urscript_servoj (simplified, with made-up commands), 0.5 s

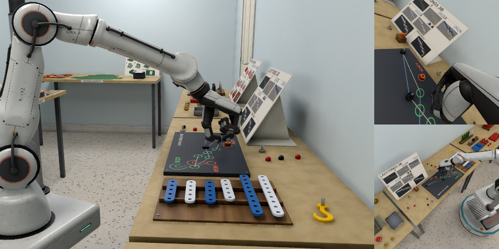R joints -47 6 105 -13 32 -2, 475 466 44, 5 3 -100, 71 70 6, 0, tips 24 53 155, 26 78 157, 9 62 98, -14 58 87, -31 57 78. Torso joints 300. Base. Camera 817 -594 372, -40 89 -24, 91 41 1
servoj([-0.8260, 0.1077, 1.8404, -0.2333, 0.5642, -0.0373])
rq_move(255)
set_thumb([0.024, 0.053, 0.155])
set_index([0.026, 0.078, 0.157])
set_middle([0.009, 0.062, 0.098])
set_ring([-0.014, 0.058, 0.087])
set_little([-0.031, 0.057, 0.078])
set_torso([0.300])
set_base([0.000, 0.000, 0.0000])

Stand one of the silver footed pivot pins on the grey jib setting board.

servoj([-0.8686, 0.0918, 1.8595, -0.2178, 0.5663, -0.0418])
set_thumb([0.025, 0.056, 0.154])
set_index([0.027, 0.075, 0.156])
set_ring([-0.015, 0.058, 0.086])
set_little([-0.030, 0.056, 0.078])
